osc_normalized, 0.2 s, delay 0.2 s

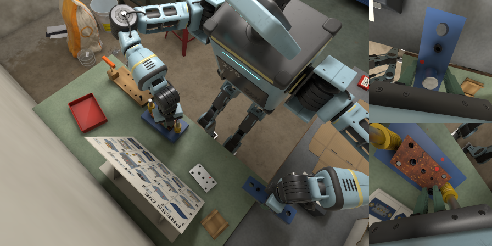R 420 -101 72, -1 0 -100, -89 47 0, 12. L 360 387 85, 1 0 -100, 99 11 1, 56. Base. Camera 690 226 938, -34 -29 -89, -72 70 4

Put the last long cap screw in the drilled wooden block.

[0.001, -0.003, 0.000, 0.003, -0.001, 0.691, 0.85, 0.000, 0.000, 0.000, 0.000, 0.000, 0.000, 0.17, 0.000, 0.000, 0.000]
